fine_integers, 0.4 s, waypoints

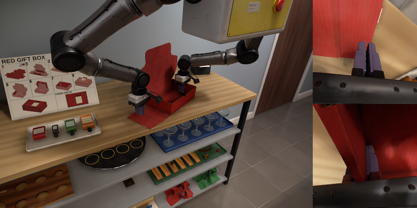R 414 -155 25, 0 0 -100, -34 94 0, 9. L 282 205 62, 0 -1 -100, -33 94 -1, 3. Base. Camera -482 600 622, 72 -46 -52, -53 -85 2
41359,-15466,2499,-5398,30932,25,920,28155,20468,6223,-5312,30959,-98,326,0,0,0

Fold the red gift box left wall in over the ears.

41145,-15487,2095,-5413,30948,39,691,27083,23383,1857,-5182,30961,-58,39,12,14,-7
